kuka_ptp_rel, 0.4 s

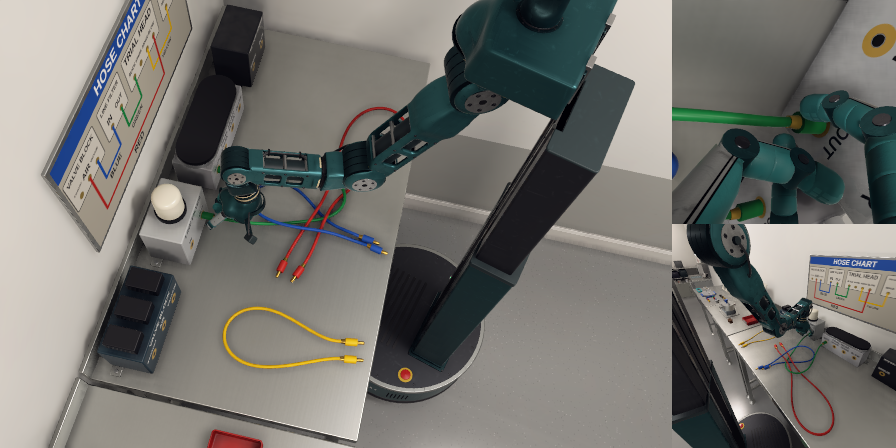R joints -32 24 77 8 -110 17, 496 262 57, 46 21 -86, 85 20 50, 32, tips 0 30 106, 19 11 152, -19 11 153. Torso joints 838. Base. Camera 5 755 1440, 16 -40 -90, -88 -47 5

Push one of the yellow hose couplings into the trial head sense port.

PTP_REL {A1 -3.16, A2 -11.30, A3 19.76, A4 -3.47, A5 -1.58, A6 -15.53}
